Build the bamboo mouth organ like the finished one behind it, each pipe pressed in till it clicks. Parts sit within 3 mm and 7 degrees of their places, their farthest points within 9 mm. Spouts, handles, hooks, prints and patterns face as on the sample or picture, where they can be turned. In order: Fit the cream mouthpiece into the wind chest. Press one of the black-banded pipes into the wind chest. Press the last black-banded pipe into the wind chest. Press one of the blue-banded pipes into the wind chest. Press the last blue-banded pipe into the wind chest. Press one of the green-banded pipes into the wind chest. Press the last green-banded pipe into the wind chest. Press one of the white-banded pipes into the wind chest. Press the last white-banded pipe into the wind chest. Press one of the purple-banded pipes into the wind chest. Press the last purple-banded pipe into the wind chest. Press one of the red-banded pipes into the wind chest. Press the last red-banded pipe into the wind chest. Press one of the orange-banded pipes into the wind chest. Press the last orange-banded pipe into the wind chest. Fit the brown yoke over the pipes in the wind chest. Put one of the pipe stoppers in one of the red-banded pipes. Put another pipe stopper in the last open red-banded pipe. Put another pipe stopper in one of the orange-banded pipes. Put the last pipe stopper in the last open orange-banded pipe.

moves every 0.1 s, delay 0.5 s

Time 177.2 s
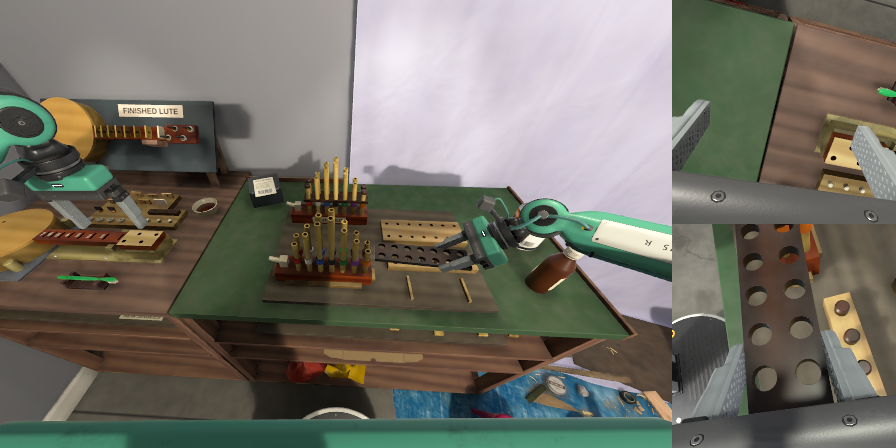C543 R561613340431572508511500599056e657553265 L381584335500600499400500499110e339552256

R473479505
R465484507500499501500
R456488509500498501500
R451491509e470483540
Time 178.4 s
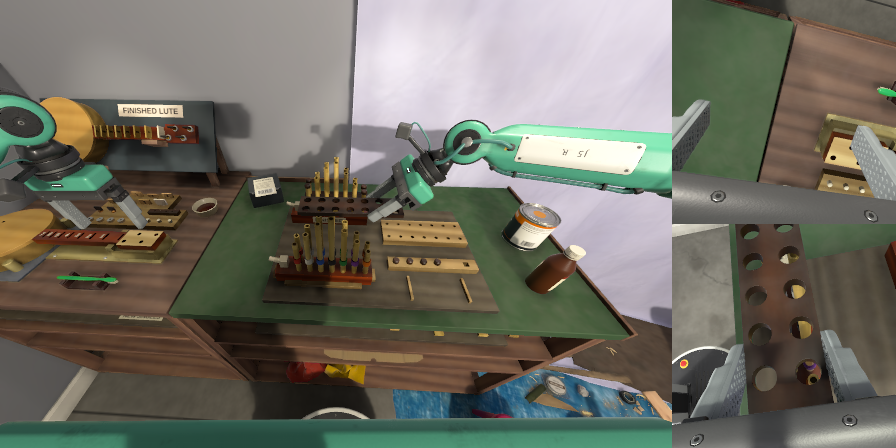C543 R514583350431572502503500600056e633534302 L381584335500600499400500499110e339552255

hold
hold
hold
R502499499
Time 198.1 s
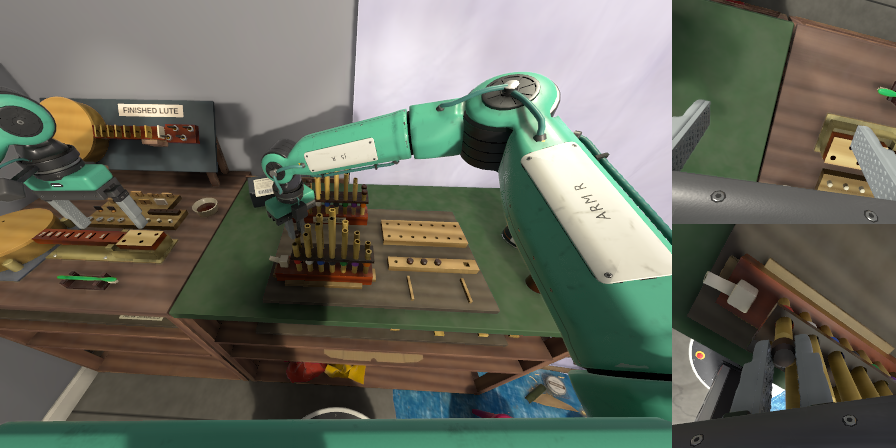C543 R471613357501600499572500569028e556528331 L382584335500600499400500499110e340552255

R502490499
R502483500
R506477505
R511474512500501500500
R520477517500504501500
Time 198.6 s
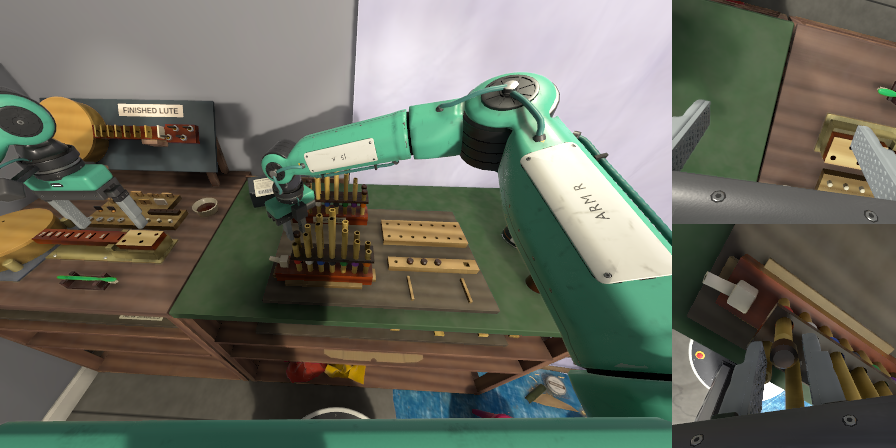C543 R471614357501600499572500569029e556528331 L382584335500600499400500499110e340552255

R528483518500507501500
R539491516500510500500
R547497512500511499500
R551505505500511500500
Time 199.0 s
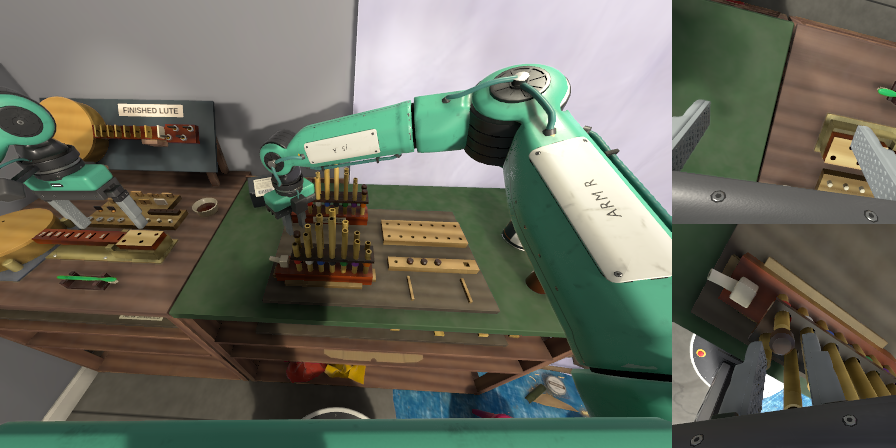C543 R472607358501600499572500569029e557525331 L382584335500600499400500499110e340552255

R553512501500512500500e540499493
R552517497500512500500
R550520495500512500500
R548523493500512499500
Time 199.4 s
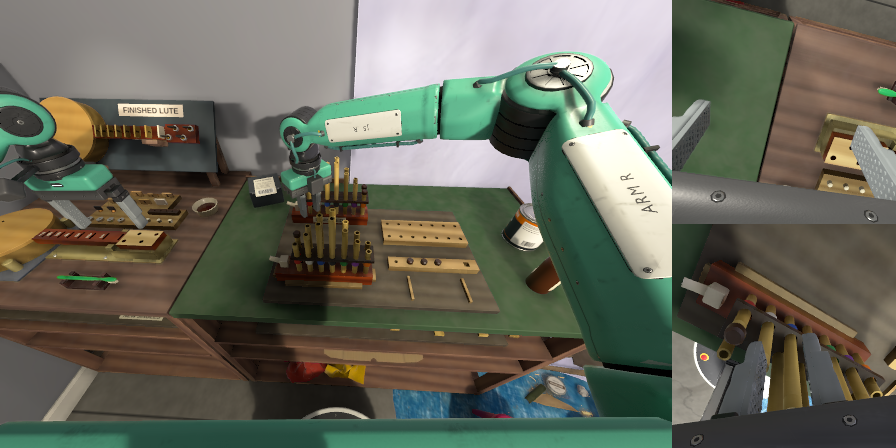C543 R483600366500600499579500561029e567522330 L382584335500600499400500499110e340552255

R547525492500511499500
R546526491500511500500
R546527491500512500500e531509489
R546528491500512500500e529509488
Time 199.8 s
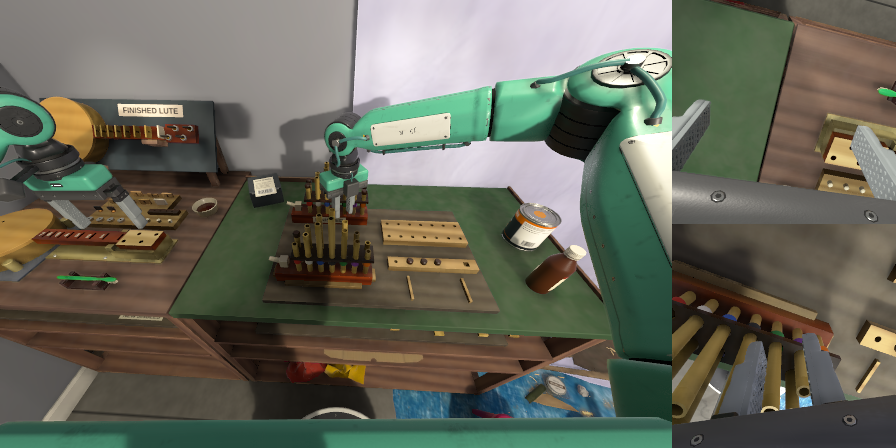C543 R505605368500600499589500546029e585522327 L382584335500600499400500499110e340552255

R545528491500512500500e529512488
R544529491500511499500e534524487
R542529492500511499500e532527487
R535528493500509500500e524523489
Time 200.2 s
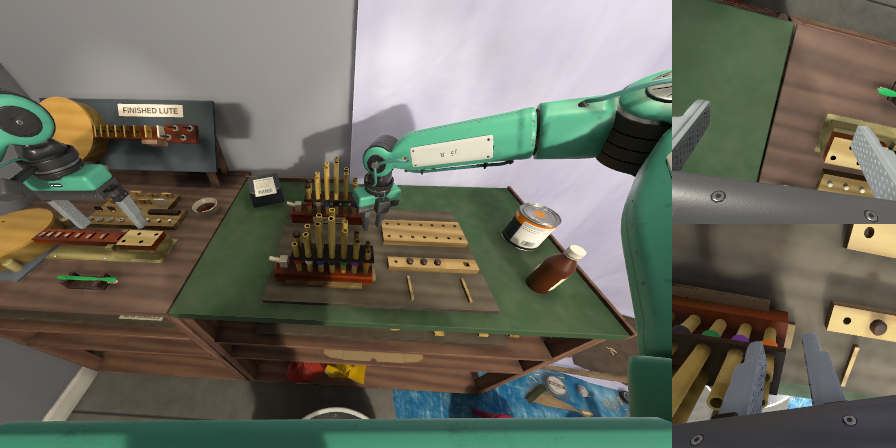C543 R526616365500600499595500530029e601525322 L382584335500600499400500499110e340552255

R525525496500507500500e519525492
R515521497e512523496
R507517498
R502510499501500500500
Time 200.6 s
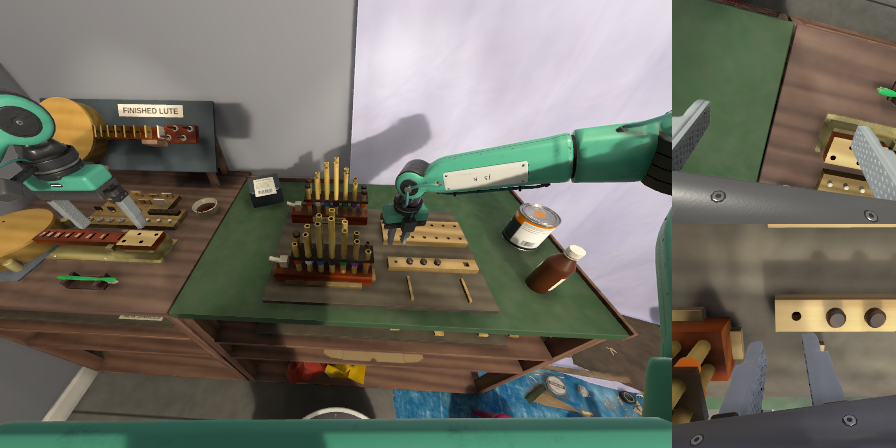C543 R545628362500600499599500513029e615531317 L382584335500600499400500499110e340552255

hold
hold
hold
R501499498
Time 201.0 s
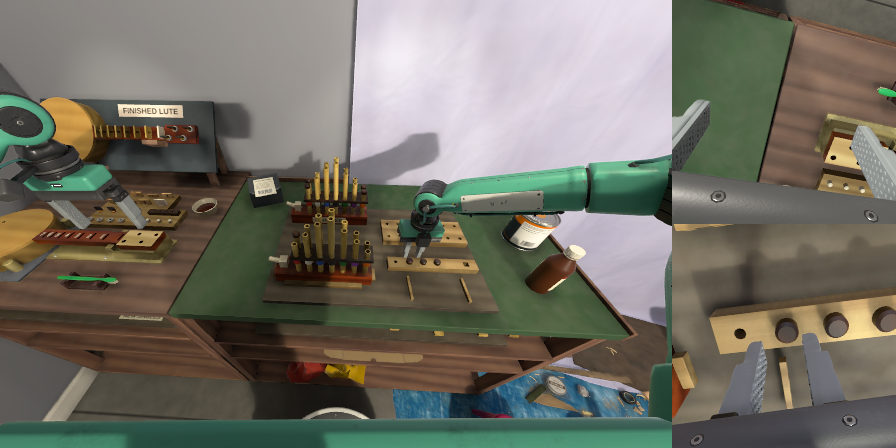C543 R556640360500600499600500502029e624542313 L381584335500600499400500499110e339552255

R501500498
R501505498
R500509499
R500510499
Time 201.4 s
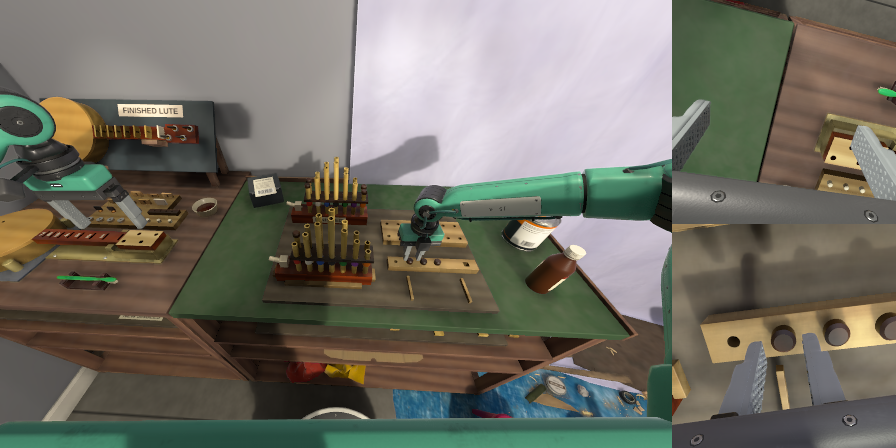C543 R557642360500600499600500502029e624543313 L381584335500600499400500499110e339552255

R501508499
R501504499
hold
hold
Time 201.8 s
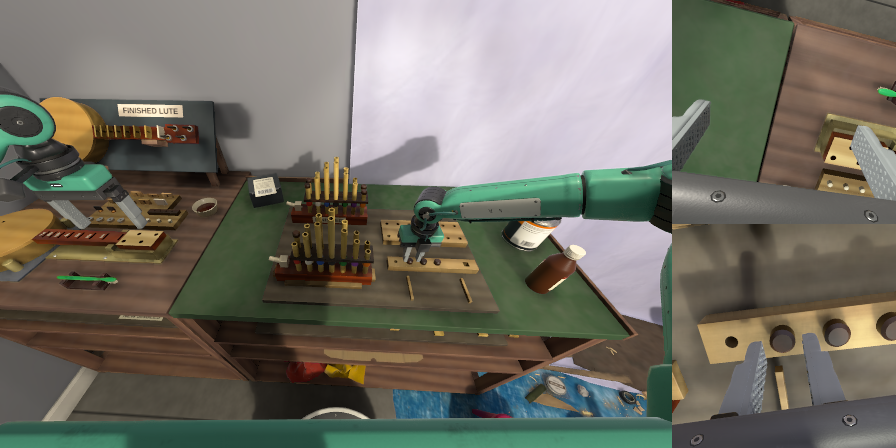C543 R557644359500600499600500502029e625544313 L381584335500600499400500499110e339552255

hold
hold
R500500499500500500471
hold
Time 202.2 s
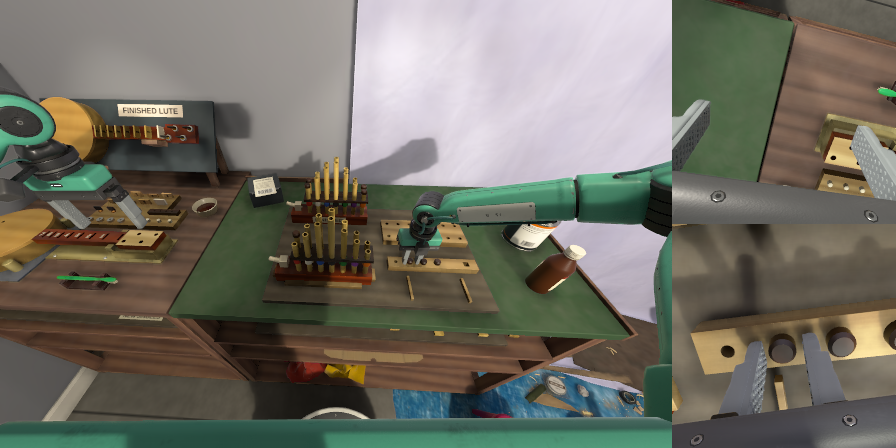C543 R557647359500600499600500502029e624546314 L381584335500600499400500499110e339552255

hold
hold
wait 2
R501495499
R501488499
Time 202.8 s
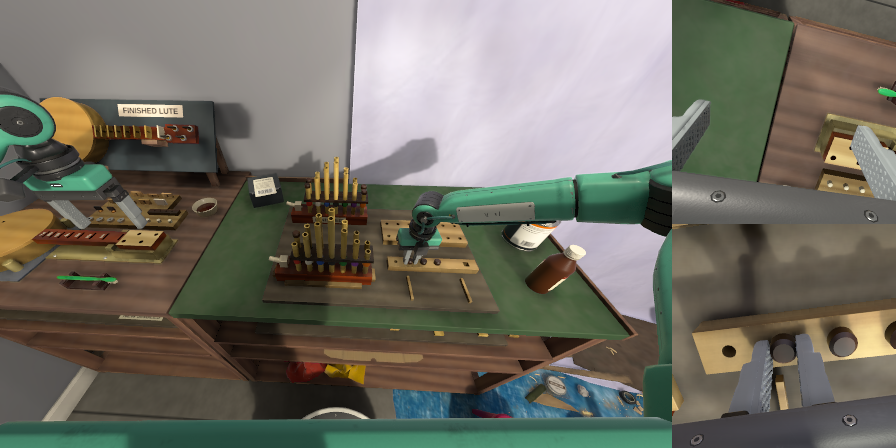C543 R556647359500600499600500502019e624546314 L381584335500600499400500499110e339552255

R498482497
R493479494
R485475490500502500500
R476471484500506500500
R470468481500509500500e486479506
R467468479500510500500
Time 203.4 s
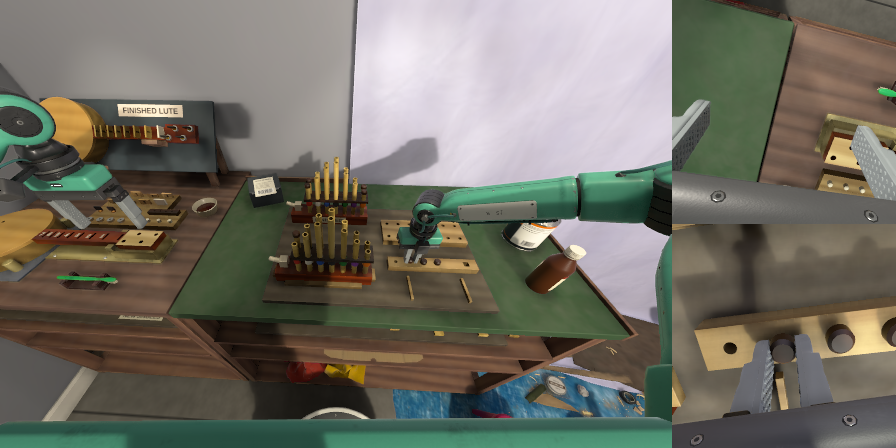C543 R556645359500600499600500502018e624545313 L381584335500600499400500499110e339552255

R466468478499511500500
R465468477499511500500
R465469477500510500500
R465469478500510500500
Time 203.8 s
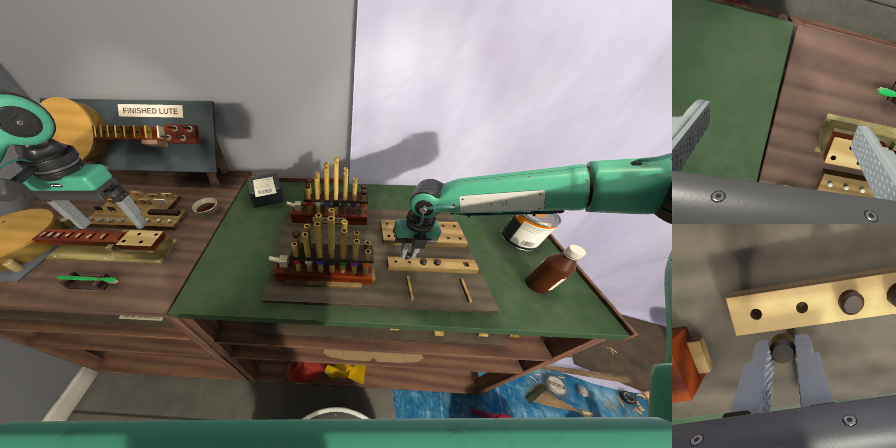C543 R550634355500600500600500498018e623539313 L381584335500600499400500499110e339552255

R462471480500511501500
R459474483500511501500e467480510
R457477488500511500500
R454480493500511500500
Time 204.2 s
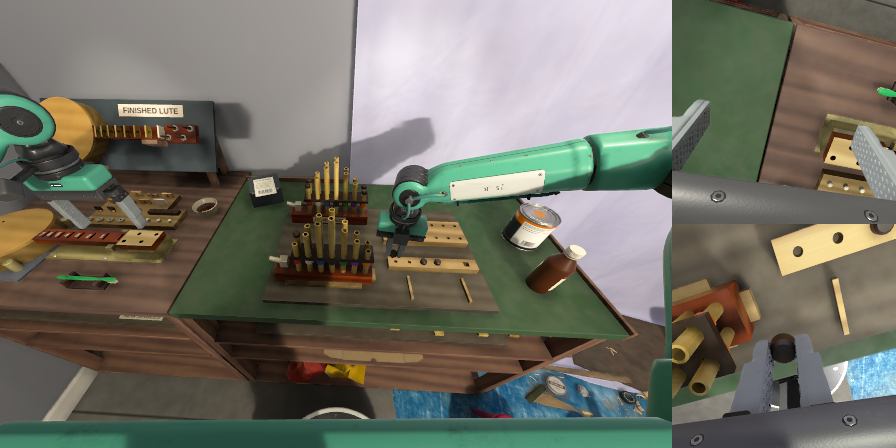C543 R535620346501600499598499482018e616530316 L381584335500600499400500499110e339552255

R452483496500511501500
R451484499500510501500
R452487504500510500500
R453491510500511500500
